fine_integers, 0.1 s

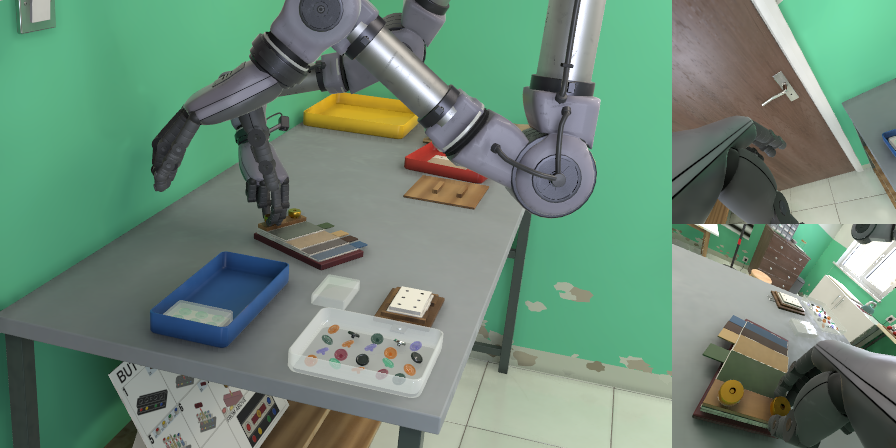R 388 -329 48, 0 -2 -100, -48 88 -1, 17, tips 14 31 124, 22 63 126, 5 63 125, -11 40 61, -27 37 55. L 415 289 318, 0 0 -100, -100 0 0, 96, tips 15 12 123, 26 -105 124, 5 -106 125, -16 -106 122, -40 -102 103. Base. Camera 308 1234 626, -3 -94 -35, -100 0 6
38762,-32941,4787,7727,-30379,251,1745,1424,3080,12423,2191,6344,12577,500,6308,12477,-1140,3986,6052,-2705,3723,5495,41511,28938,31772,22214,-22200,16,9600,1502,1200,12308,2592,-10544,12443,500,-10621,12530,-1612,-10634,12168,-3973,-10203,10318,0,0,0

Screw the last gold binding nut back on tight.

38629,-32888,4787,148,-31394,189,200,1724,4781,11923,2094,5376,12277,500,5626,12183,-1139,3988,5826,-2705,3823,5295,41501,28938,31767,22225,-22204,3,9600,1500,1199,12308,2592,-10544,12443,500,-10621,12530,-1612,-10634,12168,-3973,-10203,10318,-19,-14,-3
